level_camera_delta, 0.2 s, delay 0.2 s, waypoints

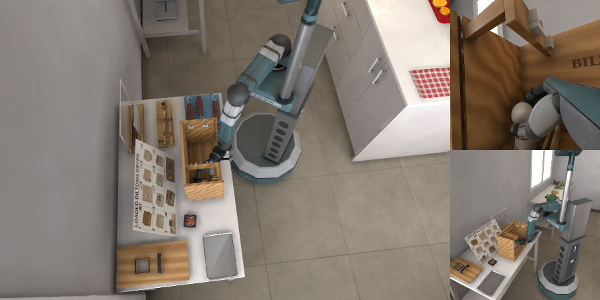R -89 1569 489, -7 48 -87, -86 -47 -19, 35, tips 14 18 124, 21 68 125, 4 69 125. Base. Camera 2426, 1 92 40, 100 -1 0

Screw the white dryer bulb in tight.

R501501502470501496483t504520496i499486496m500493498 B500500500
